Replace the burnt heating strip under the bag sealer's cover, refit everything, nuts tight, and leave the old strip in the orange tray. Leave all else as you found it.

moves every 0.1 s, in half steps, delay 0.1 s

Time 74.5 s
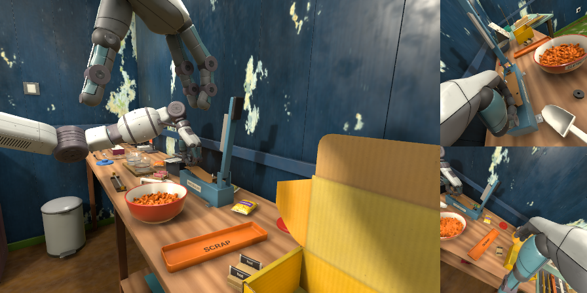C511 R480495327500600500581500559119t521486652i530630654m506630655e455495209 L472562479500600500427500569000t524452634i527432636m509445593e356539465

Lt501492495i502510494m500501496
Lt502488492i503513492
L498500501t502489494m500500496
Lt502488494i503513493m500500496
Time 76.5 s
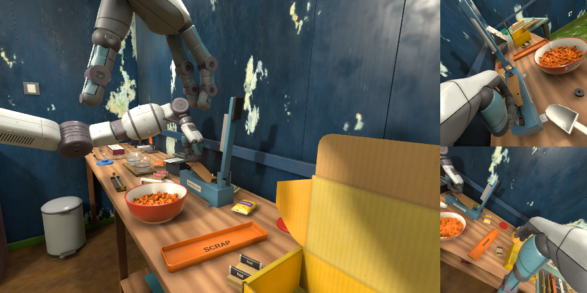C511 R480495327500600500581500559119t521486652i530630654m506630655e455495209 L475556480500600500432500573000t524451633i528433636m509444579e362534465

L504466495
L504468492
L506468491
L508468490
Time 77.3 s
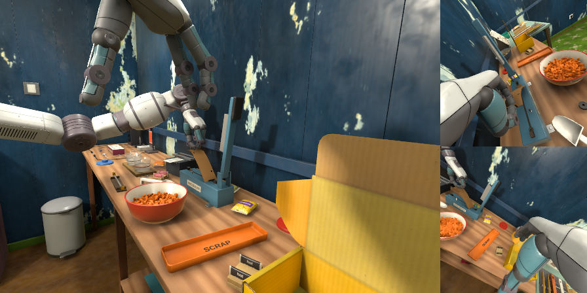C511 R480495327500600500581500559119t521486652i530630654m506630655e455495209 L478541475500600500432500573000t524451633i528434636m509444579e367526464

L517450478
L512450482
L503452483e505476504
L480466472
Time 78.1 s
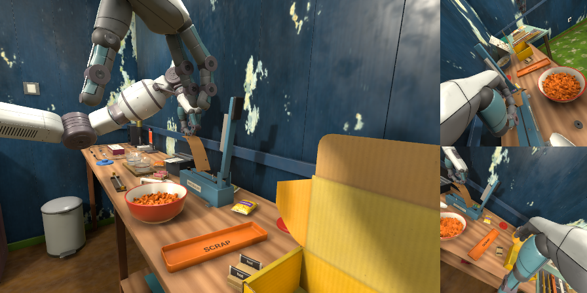C511 R480495327500600500581500559119t521486652i530630654m506630655e455495209 L471528460500600501432500573000t524451633i528434636m509444579e362528466

L499514422498502501500
L526518423
L543522428
L550528435
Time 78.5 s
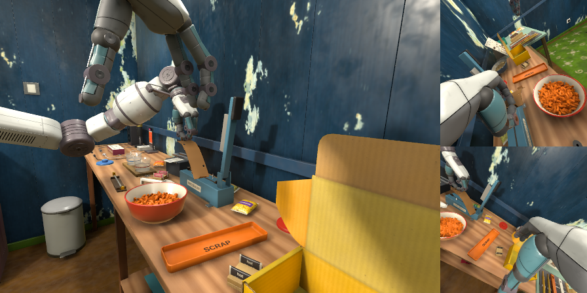C511 R480495327500600500581500559119t521486652i530630654m506630655e455495209 L475531444500600500433500574000t524451633i528434636m509444579e366533462

L545540446
L529556465e509524481
L513570484e490534490
L501576502e479538495
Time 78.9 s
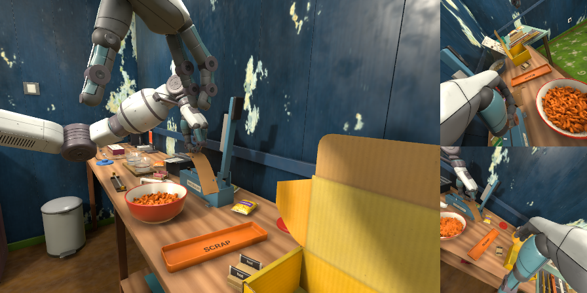C511 R480495327500600500581500559119t521486652i530630654m506630655e455495209 L482542436499600500433499574000t524451633i528434636m509444579e369538458

L494576509
L489568515
L485560518
L487542519
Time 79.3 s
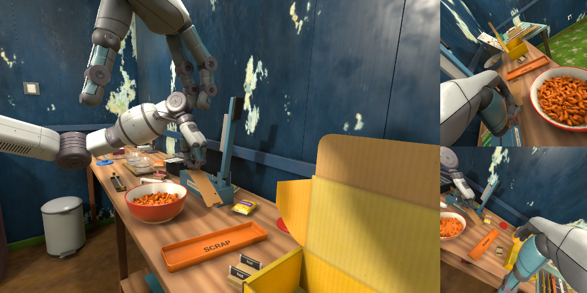C511 R480495327500600500581500559119t521486652i530630654m506630655e455495209 L480557438500600500433500574000t524451633i528434636m509444579e363546457

L487526516
L492512510
hold
hold
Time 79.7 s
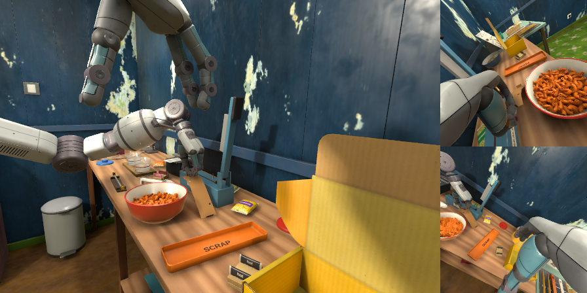C511 R480495327500600500581500559119t521486652i530630654m506630655e455495209 L478561441500600500433500574000t524451633i528434636m509444579e361547458

hold
L496506505
L491514511
L484526519
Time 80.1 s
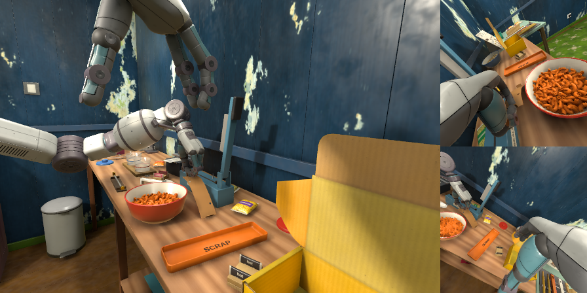C511 R480495327500600500581500559119t521486652i530630654m506630655e455495209 L477562442500600500433500574000t524451633i528434636m509444579e360548458

L482536523
L480546524
L482552520
L486554512
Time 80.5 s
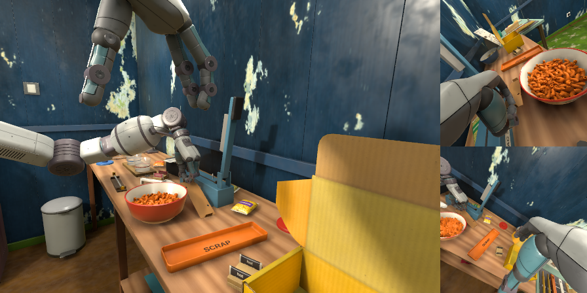C511 R480495327500600500581500559119t521486652i530630654m506630655e455495209 L473571446500600500433500574000t524451633i528434636m509444579e355552459

L490552507
L495544506
L496538505
L497530502
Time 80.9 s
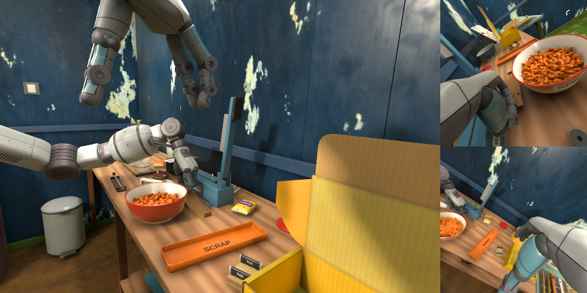C511 R480495327500600500581500559119t521486652i530630654m506630655e455495209 L472581448500600500433500574000t524451633i528434636m509444579e352557458

L498520501
hold
hold
L500500500
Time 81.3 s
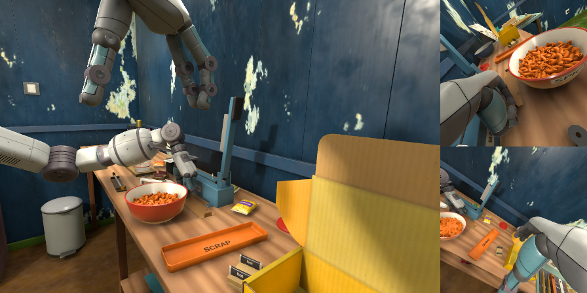C511 R480495327500600500581500559119t521486652i530630654m506630655e455495209 L472583448500600500433500574000t524451633i528434636m509444579e351558457

hold
Lt501491495i502510494
Lt501497498i501504498
Lt500501500i500499500
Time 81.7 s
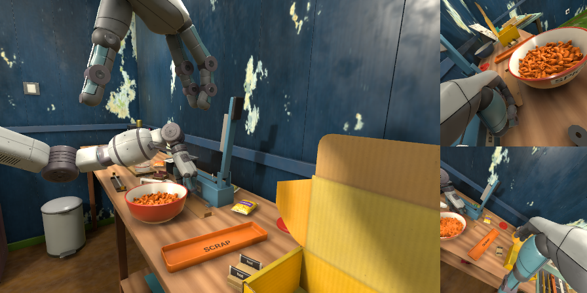C511 R480495327500600500581500559119t521486652i530630654m506630655e455495209 L472584448500600500433500574000t524451633i528434636m509444579e351558457

hold
Lt500501500i500499500
Lt500501500i500499500
Lt500503500i499497500
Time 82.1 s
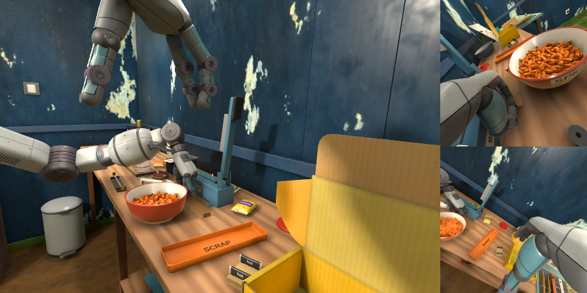C511 R480495327500600500581500559119t521486652i530630654m506630655e455495209 L472584448500600500433500574000t524453633i528432636m509444579e351558457

Lt500508500i498492499m500501504
Lt500507500i499493499m500502508
Lt500503500m500502509
Li500499500m500500507
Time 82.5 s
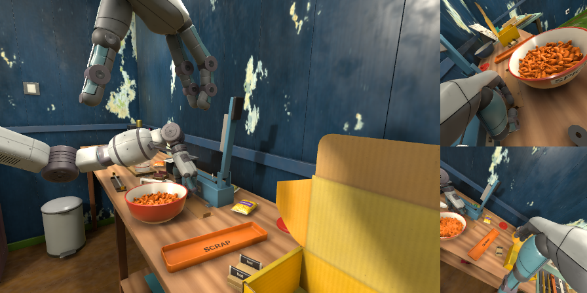C511 R480495327500600500581500559119t521486652i530630654m506630655e455495209 L472584448500600500433500574004t524460633i527424635m509446586e351558457

Lm500500506
hold
hold
L500498500
L500488500
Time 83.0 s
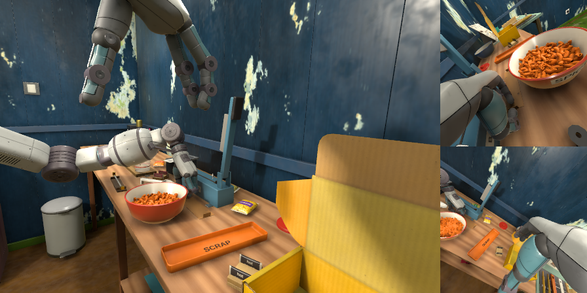C511 R480495327500600500581500559119t521486652i530630654m506630655e455495209 L472584448500600500433500574004t524459633i527424635m509446592e351558457

L500474500
L502456499
L502440499
L503422498e514464517
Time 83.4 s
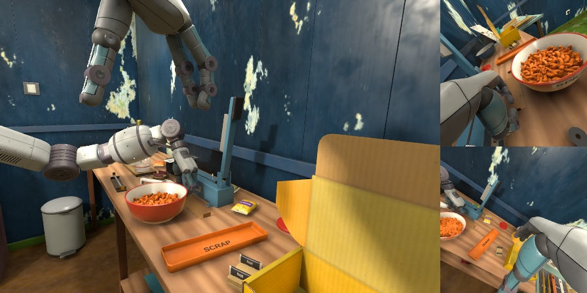C511 R480495327500600500581500559119t521486652i530630654m506630655e455495209 L472577448500600500433500574004t524459633i527424635m509446592e353554459

L504412499
L504414499
L505424497
L503446498
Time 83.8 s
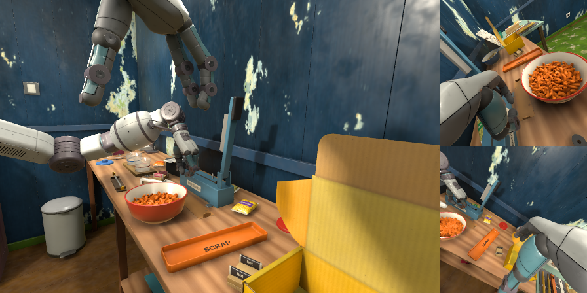C511 R480495327500600500581500559119t521486652i530630654m506630655e455495209 L473559448500600500433500574004t524459633i527424635m509446592e357546462

L503464500
L501484502
hold
hold
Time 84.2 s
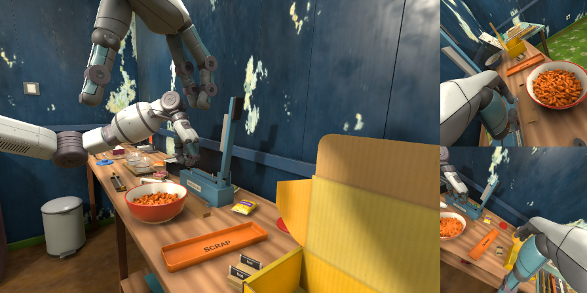C511 R480495327500600500581500559119t521486652i530630654m506630655e455495209 L473552448500600500433500574004t524459633i527424635m509446592e358544462

hold
L507500500496482501500t500504500i499496500
L516500498491464501500
L522498499487448502500
